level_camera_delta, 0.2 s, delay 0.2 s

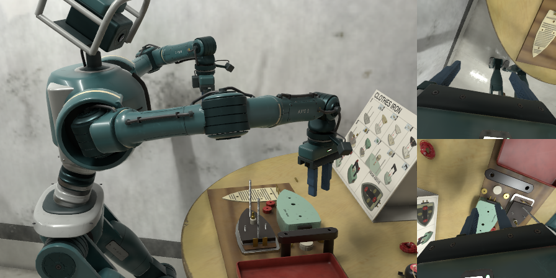R 253 528 1056, 0 100 0, -79 0 -62, 37. L -22 459 1538, 0 100 1, 10 1 -99, 110. Base. Camera 1467, -1 35 94, 100 4 0

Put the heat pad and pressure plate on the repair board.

R410486527500536501558 L500500500 B500500500
